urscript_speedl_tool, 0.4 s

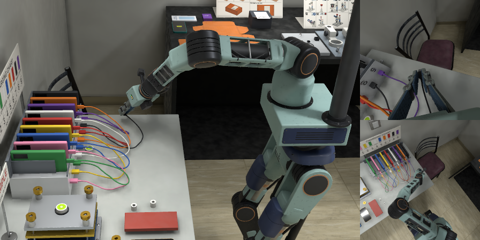R -175 983 1633, -48 74 47, 77 10 63, 12. Base. Camera 1041, 2 53 85, 100 -4 0

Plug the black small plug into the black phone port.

speedl(in_tool([0.045, -0.009, -0.046, 0.60, -0.30, 0.17]), a=5)
rq_move(255)
set_base([0.000, 0.000, 0.000])
